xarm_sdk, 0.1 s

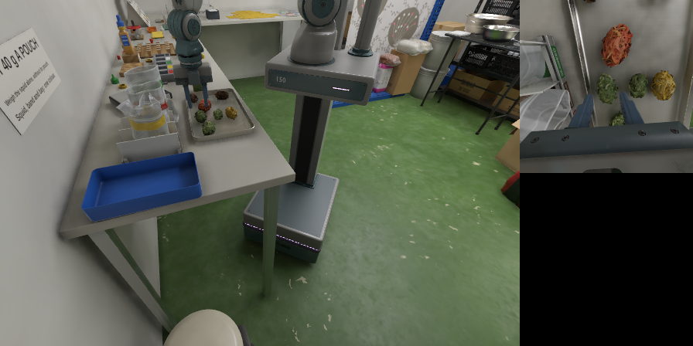R 336 -297 889, 0 -1 -100, -64 77 0, 42. Base. Camera 938 191 1236, -69 -30 -66, -40 92 0
arm.set_servo_cartesian([336.4, -297.3, 889.0, -179.7, -0.3, -140.3])
arm.set_gripper_position(322)
base.move(0.0, 0.0, 0.0)

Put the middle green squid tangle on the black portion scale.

arm.set_servo_cartesian([336.4, -297.3, 876.9, -179.7, -0.3, -139.3])
arm.set_gripper_position(345)
